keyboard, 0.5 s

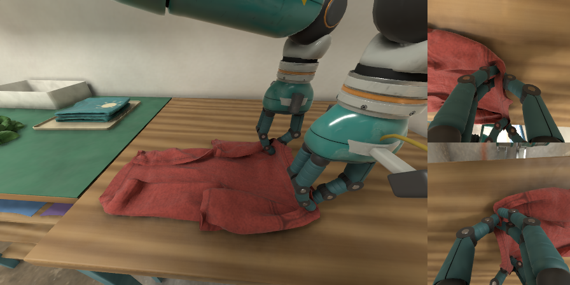R 156 200 134, 0 100 -1, -100 0 6, 0, tips 0 -6 146, 12 6 148, -12 1 145. L 142 204 272, 0 100 -1, 100 0 -6, 0, tips 0 6 146, 12 -5 147, -12 -4 147. Base. Head 6 36. Camera 255, 0 58 81, 100 0 0

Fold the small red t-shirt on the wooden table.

R> d11 f26 s1 L> d9 f22 s2
